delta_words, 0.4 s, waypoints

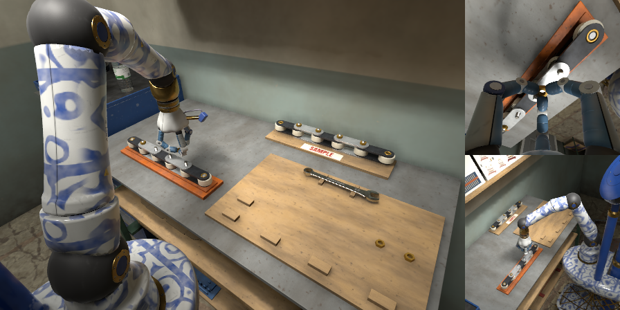R -197 457 680, 1 100 0, -50 1 -87, 12, tips 0 -15 132, 12 7 131, -12 6 131. Base. Camera 542, -4 58 82, 100 7 0

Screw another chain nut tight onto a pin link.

R left 73 down 2 away 45 ccw 21 close 12t500504498i493496495m507496495 B500500500
